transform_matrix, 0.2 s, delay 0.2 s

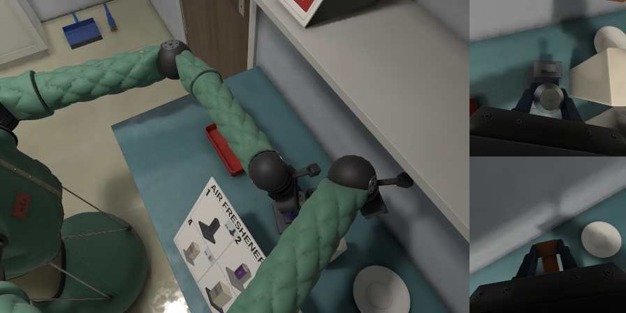R 1022 -264 1019, 56 -3 -83, -5 -100 0, 37. L 870 -195 925, 46 -13 -88, -26 -97 0, 44. Camera 625 -468 1761, 11 47 -87, 97 -24 0
right matrix: 0.826 -0.050 0.562 1.022 -0.043 -0.999 -0.025 -0.264 0.563 -0.004 -0.827 1.019; gripper: 0.037
left matrix: 0.847 -0.261 0.463 0.870 -0.229 -0.965 -0.125 -0.195 0.480 0.000 -0.877 0.925; gripper: 0.044

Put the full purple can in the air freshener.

right gripper: 0.000
left matrix: 0.846 -0.269 0.461 0.870 -0.237 -0.963 -0.128 -0.195 0.479 -0.001 -0.878 0.910; gripper: 0.034
